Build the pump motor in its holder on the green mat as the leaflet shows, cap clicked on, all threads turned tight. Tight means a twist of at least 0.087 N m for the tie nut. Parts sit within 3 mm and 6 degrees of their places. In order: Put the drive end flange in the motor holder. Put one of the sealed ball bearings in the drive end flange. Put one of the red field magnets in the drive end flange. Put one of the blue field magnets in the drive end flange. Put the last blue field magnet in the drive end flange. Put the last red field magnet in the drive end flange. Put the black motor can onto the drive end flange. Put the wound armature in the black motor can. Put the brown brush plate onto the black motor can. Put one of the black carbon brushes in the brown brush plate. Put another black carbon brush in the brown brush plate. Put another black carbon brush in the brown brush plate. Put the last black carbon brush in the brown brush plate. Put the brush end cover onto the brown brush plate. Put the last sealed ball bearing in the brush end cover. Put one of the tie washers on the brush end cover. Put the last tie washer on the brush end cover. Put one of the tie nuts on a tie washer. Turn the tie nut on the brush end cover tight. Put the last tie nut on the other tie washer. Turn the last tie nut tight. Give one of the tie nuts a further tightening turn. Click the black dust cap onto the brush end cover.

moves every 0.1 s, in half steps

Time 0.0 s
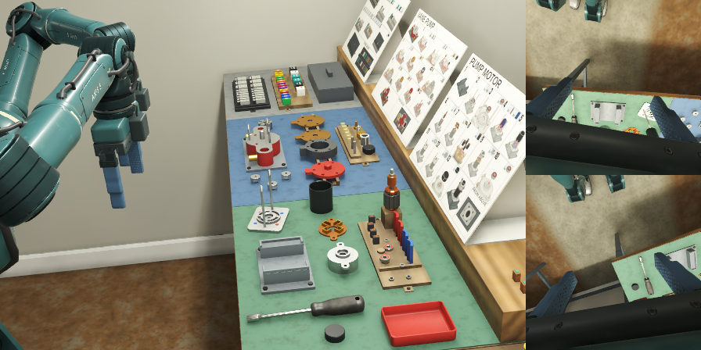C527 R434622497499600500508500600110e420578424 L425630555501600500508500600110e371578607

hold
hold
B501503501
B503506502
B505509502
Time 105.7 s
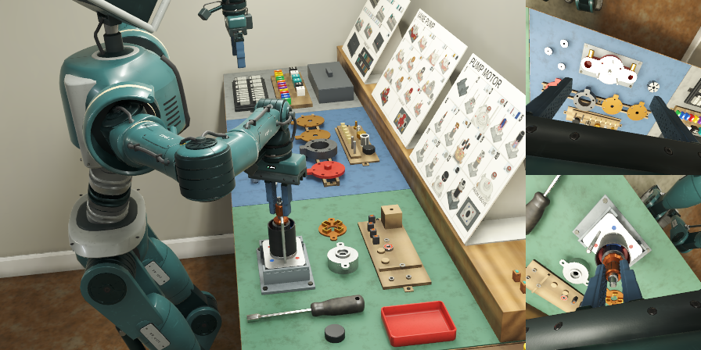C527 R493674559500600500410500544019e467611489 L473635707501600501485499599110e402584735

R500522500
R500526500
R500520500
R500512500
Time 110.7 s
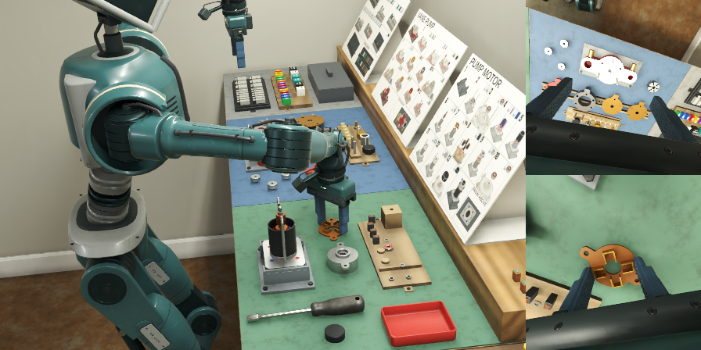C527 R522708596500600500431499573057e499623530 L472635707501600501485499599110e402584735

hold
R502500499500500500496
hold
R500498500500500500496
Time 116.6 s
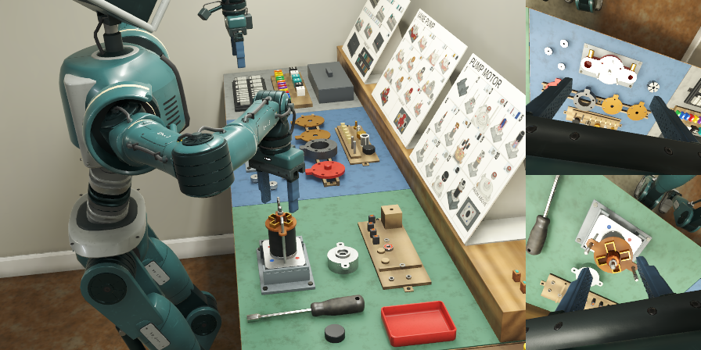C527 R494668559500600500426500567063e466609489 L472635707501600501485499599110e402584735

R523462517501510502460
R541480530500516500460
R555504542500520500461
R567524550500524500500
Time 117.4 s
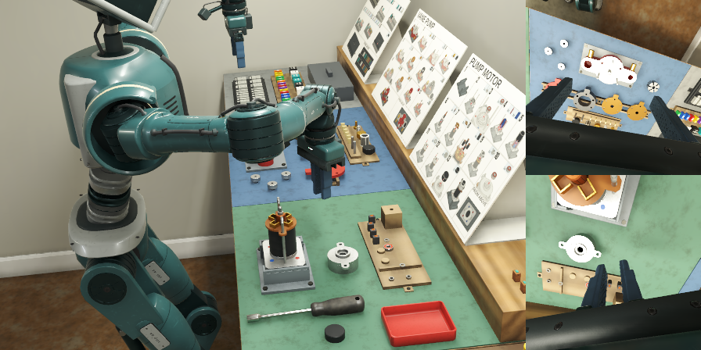C527 R518676578499600499452500587019e487606509 L472635707501600501485499599110e402584735

R578556557502528499500
R578556557501530497500
R575556556501530497500e539526577
R575556556499528498500
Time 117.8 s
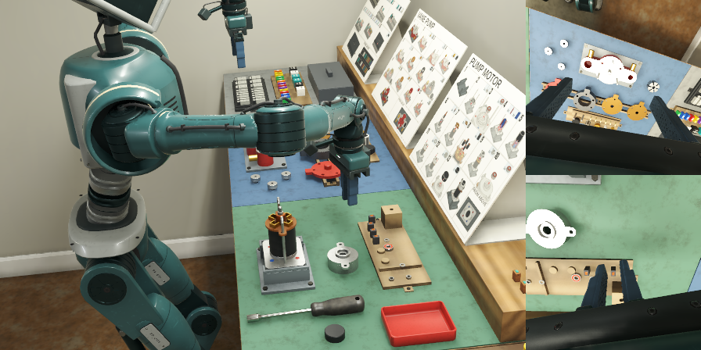C527 R534688590499600500471500596019e497612525 L472635707501600501485499599110e402584735

R569552549499526498500
R557550539499522498500
R539542526501514497500
R520532514502506499500
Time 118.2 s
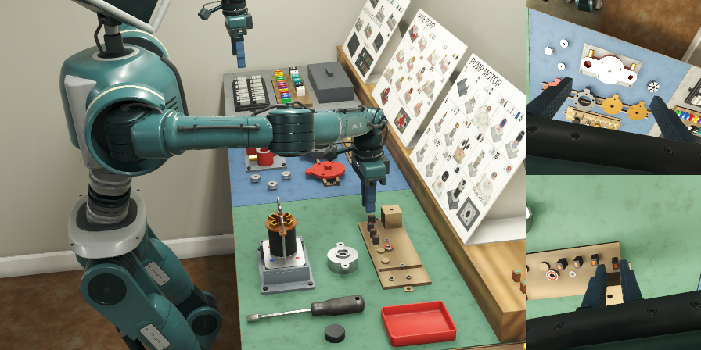C527 R544698597499600500484500599019e501619539 L473635707501600501485499599110e402584735

R508520505
hold
R502502499499500498500
hold
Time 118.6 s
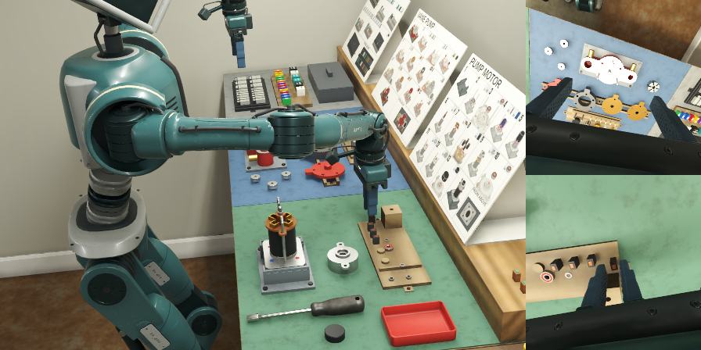C527 R545700597499600500484500599019e502621541 L472635707501600501485499599110e402584735

hold
R500502500500502500500
R500504500500506500500
R500512500500506500500
R500520500500504500500
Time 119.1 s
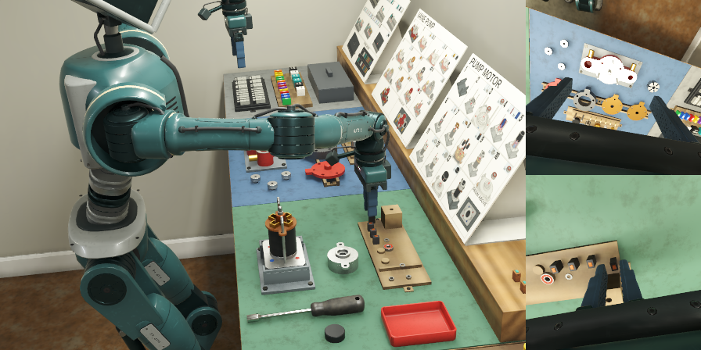C527 R545701597500600500487500599019e502621541 L472635707501600501485499599110e402584735

R500524500500502500500
R500520500
hold
hold
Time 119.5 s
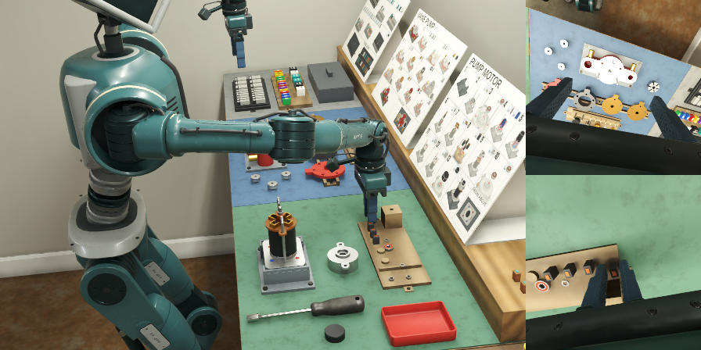C527 R545705597499600500488500599019e502624541 L472635707501600501485499599110e402584735

R500500500500500500496
hold
R500500500500500500496
hold
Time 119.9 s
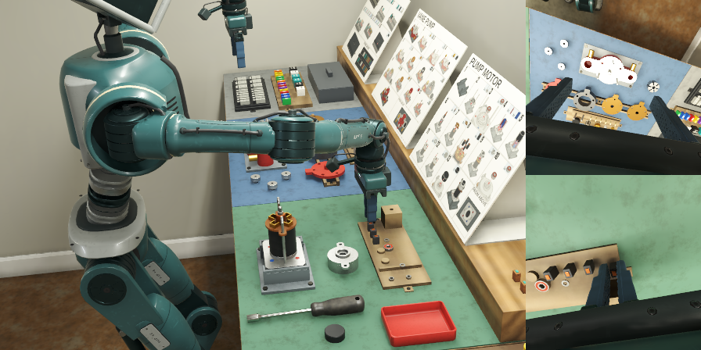C527 R545705597500600500488500599011e502624541 L472635707501600501485499599110e402584735

R500500500500500500497
hold
hold
R500492500
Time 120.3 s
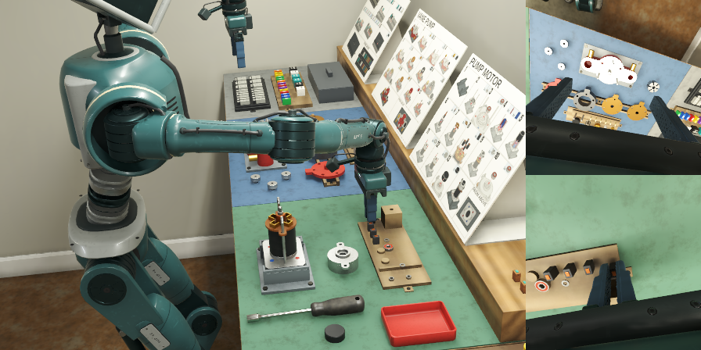C527 R545705597499600500488500599009e502624541 L472635707501600501485499599110e402584735

R499482498500500500497
R497464497e498474488
R491454493500496500500e496464482
R477450483500490500500
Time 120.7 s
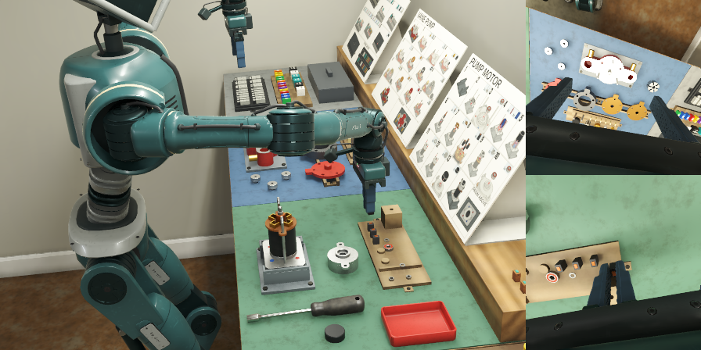C527 R544697596500600500486500599009e501619539 L472635707501600501485499599110e402584735

R459454468500486500500
R444452457500480500500
R432452448500476500500
R429450445501472502500
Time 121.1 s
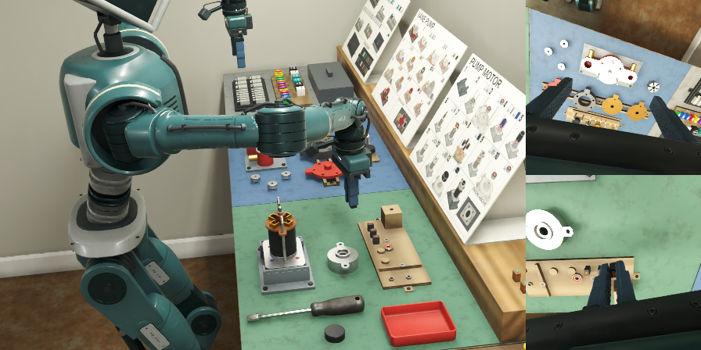C527 R531687587500600500471500596009e497612525 L472635707501600501485500599110e402584736

R426450444501472502500
R426448444498472501500e454468425
R426448444498472501500
R426448444499472503500
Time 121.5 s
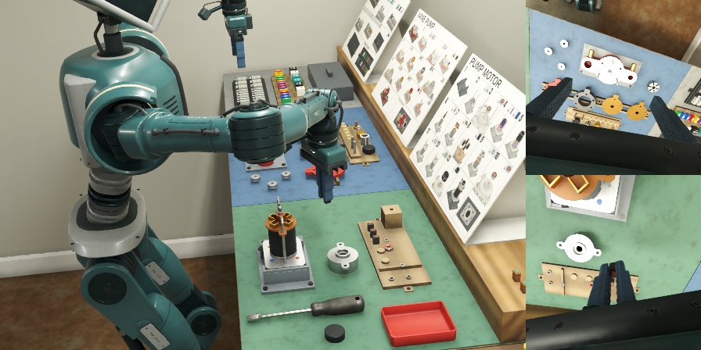C527 R516676575500600500453500588009e487606509 L472635707501600501485500599110e402584736

R426450444501474502500
R428450443501474502500
R426450444499472503500
R429456445498472501500
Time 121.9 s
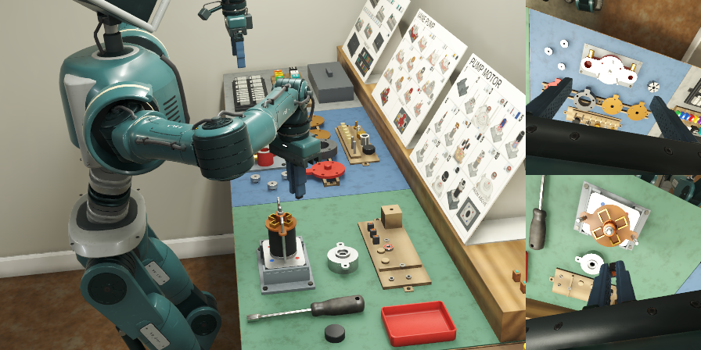C527 R501665564500600500437500577009e474606495 L472635707501600501485500599110e402584736

R432468448498474501500
R444486457501478502500
R456506467501482502500
R473526478
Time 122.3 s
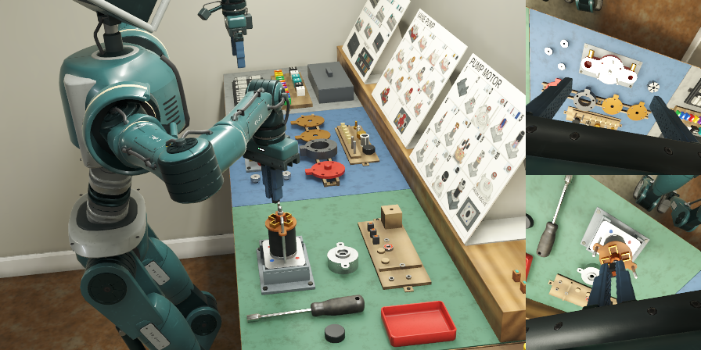C527 R490663555500600501426500567009e462609486 L472635707501600501485500599110e402584736

R487540488498494501500e487510492
R496538495
R500526500
R500514500
